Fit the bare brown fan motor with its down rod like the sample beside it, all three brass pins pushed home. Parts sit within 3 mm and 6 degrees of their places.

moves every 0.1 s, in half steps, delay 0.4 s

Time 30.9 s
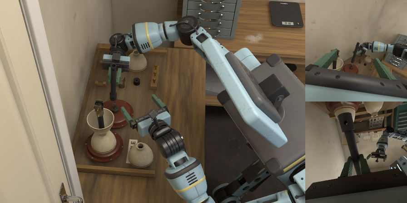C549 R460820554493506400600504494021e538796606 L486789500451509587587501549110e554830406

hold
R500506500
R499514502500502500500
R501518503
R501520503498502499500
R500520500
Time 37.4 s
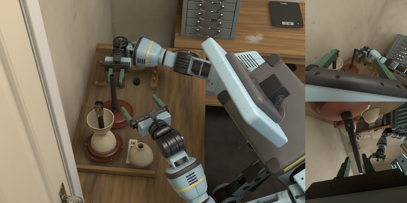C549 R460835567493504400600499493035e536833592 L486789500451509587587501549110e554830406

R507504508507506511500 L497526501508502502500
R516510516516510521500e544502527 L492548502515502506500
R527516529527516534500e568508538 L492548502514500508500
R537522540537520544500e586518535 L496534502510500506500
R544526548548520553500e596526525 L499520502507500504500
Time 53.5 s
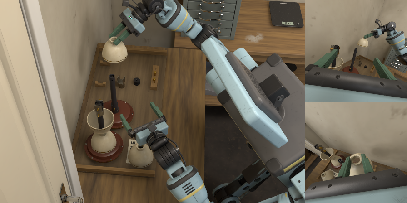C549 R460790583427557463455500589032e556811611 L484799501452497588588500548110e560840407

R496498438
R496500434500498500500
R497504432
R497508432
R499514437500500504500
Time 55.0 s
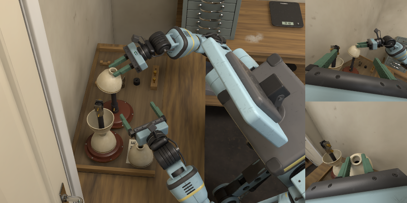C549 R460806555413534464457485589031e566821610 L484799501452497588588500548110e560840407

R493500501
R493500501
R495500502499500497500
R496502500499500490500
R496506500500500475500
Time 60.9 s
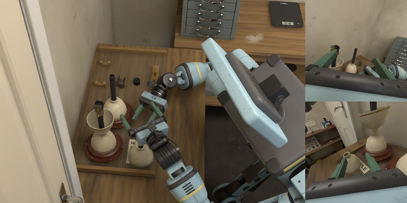C549 R488851523452522415414504550056e586842600 L484799501452497588588500548110e560840407

R500502500500500500500
hold
hold
hold
R498502499
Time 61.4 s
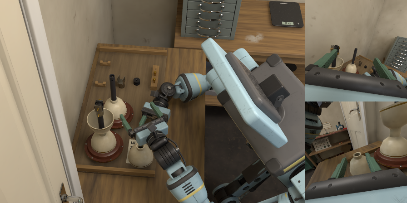C549 R493853515461512409408500539056e587852592 L484799501452497588588500548110e560840407

R495506497
R492508486
R489510475
R486512467
R484514463
R483516461
R484516463
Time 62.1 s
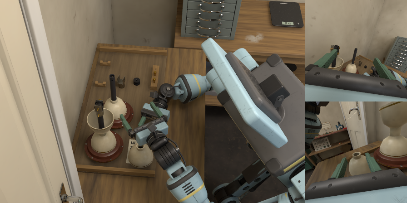C549 R492855513461512409408500539056e586853591 L484799501452497588588500548110e560840407

R488510473
R494506483
R498504492
hold
hold
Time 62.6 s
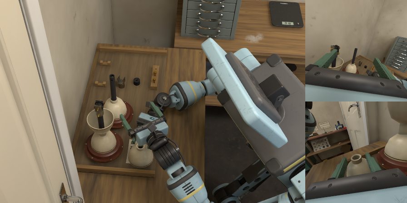C549 R488859504461512409408500539056e578856588 L484799501452497588588500548110e560840407

R500500500500500500472
hold
hold
hold
hold
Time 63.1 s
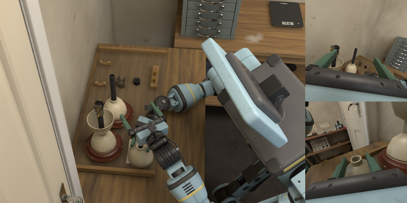C549 R487859501461512409408500539056e577857587 L484799501452497588588500548110e560840407

hold
R502486504500500500496
R507472513
R515468538499500497500
R522468563497502494500
R515454575487512479500
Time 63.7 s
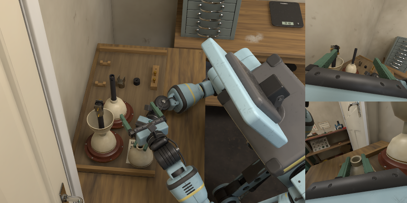C549 R487859501461512409408500539031e577857587 L484799501452497588588500548110e560840407

R503436575476524461500
R483424562466532446500
R470422545457538439500e502422557
R464426535449538439500e488404562
R464432535446538442500e481392558
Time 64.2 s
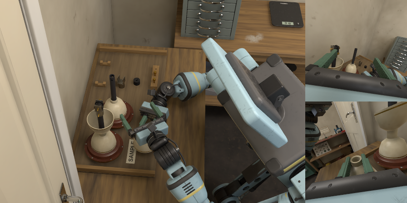C549 R490848515456511411412514545031e584850594 L484799501452497588588500548110e560840407

R463436537440538443500e477390549
R463436537433538444500
R459442539426538444500
R459446541421538449500
R460454542419538456500e484484505
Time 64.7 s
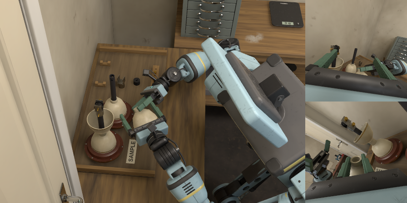C549 R482828528432506426454575548031e585827609 L484799501452497588588500548110e560840407

R462460543416536462500e483508497
R463464541413534467500e482528495
R465470542410532472500
R465480542409530478500
R465484542408530485500e470566476
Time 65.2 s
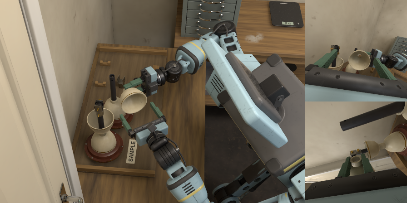C549 R471813538412498453505599486031e579809615 L484800501452497588588500548110e560840407

R465490542406528491500e468570471
R467498541408526496500
R475500532424520501500
R484500521448514503500
R491500511471508502500
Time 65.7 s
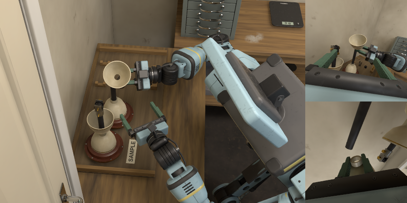C549 R463807549402492482510558419031e573822611 L484799501452497588588500548110e560840407

R495500504
R499500502
hold
hold
hold
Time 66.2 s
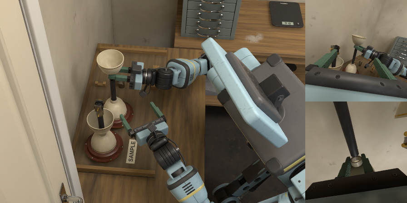C549 R457807556401488506494500400031e566839601 L484799501452497588588500548110e560840407

R501510498
R502518497501500503500e509510496
R501522498e512512495
R500522500e513514493
R500528500
R500536500
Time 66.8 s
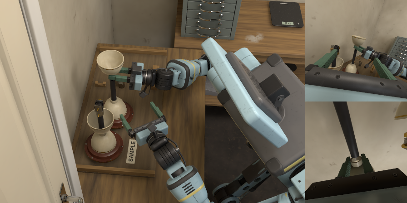C549 R457808556401488505494500400031e567840601 L484799501452497588588500548110e560840407

R500552500
R499568502
R499578502e536546461
R499580502e536544456
R500574500e533542454
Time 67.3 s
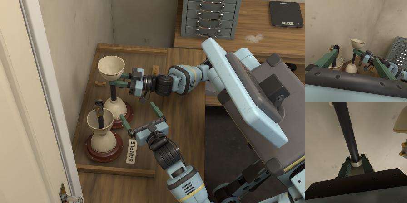C549 R457815556401487505494501400031e570845598 L484799501452497588588500548110e560840407

R500564500e526536457
R500546500e518526469
R499528502e512516479
R499512502e505506491
Re501502498
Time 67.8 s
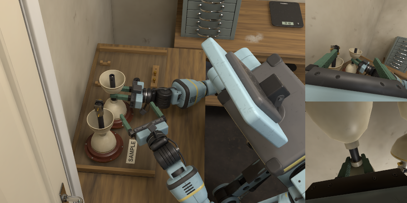C549 R457837556401487505495501400031e580857587 L484799501452497588588500548110e560840407

R500500500
hold
R500500500500500500510
R500498500500500500505
hold
hold
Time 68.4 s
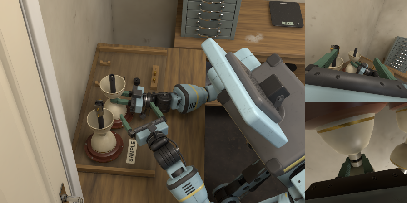C549 R457843556401487505495501400031e582861581 L484800501452497588588500548110e560840407

R500500500
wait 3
R499502502
R499506502
R500510500500500500519
hold
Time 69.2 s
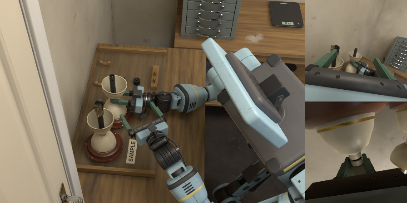C549 R457843556401487505495501400036e582861581 L484799501452497588588500548110e560840407

R500504500
hold
hold
hold
R510500499
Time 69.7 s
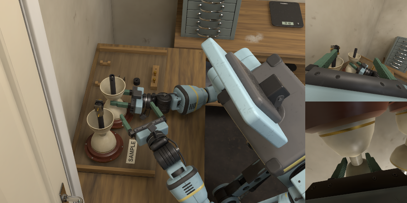C549 R456844556401487505495501400055e583862580 L484799501452497588588500548110e560840407

R523500499
R539500499
R554500498e555496492
R564500497e566494489
R563498499502500501492e566490489
R548498509513498498500e551474515
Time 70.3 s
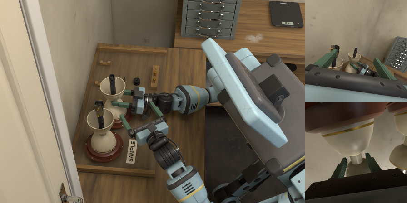C549 R459844556401488505495501400055e585862580 L484799501452497588588500548110e560840407

R533498523527496492500
R520498546552490486500
R508498562574484482500
R503498568586478482500
R500498569590474482500
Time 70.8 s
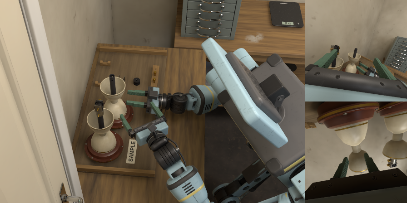C549 R473844556401488505495502400047e601858580 L484799501452497588588500548110e560840407

R499500566592468488500
R498502565592464492500
R497504563589460497500
R494506559587456501500
R495508557585450504500
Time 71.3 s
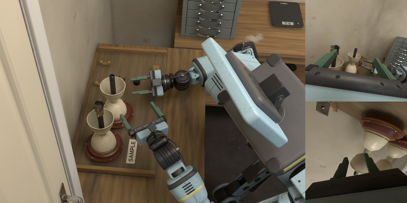C549 R477844571401505488512559420047e602824607 L484799501452497588588500548110e560840407

R496510553582446505500
R494512547577442509500
R492512543574438515500
R490512538571434517500
R489514535569430521500
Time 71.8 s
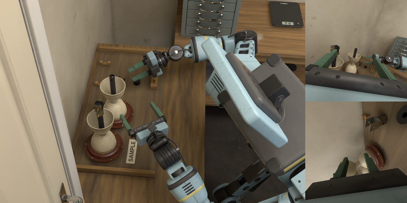C549 R476844589412532464530595510047e601818609 L484799501452497588588500548110e560840407

R486516533562426524500
R485518531557422525500
R484518528553420528500
R484520523548420529500
R483522518541420530500
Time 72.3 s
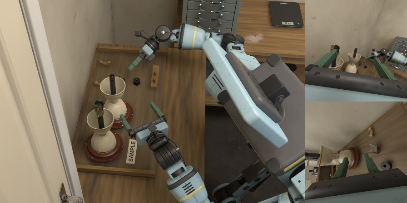C549 R474848601433552447490564576047e585822611 L484799501452497588588500548110e560840407

R482520515532424529500
R484514512521442523500
R490508510514462515500
R496506507508480507500
R499502502502494504500
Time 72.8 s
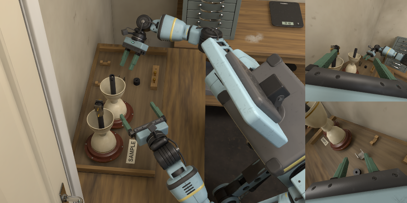C549 R469853608463567435423517561047e560814611 L484799501452497587588500548110e560840407

hold
hold
hold
R499502497501498498500
R498504496
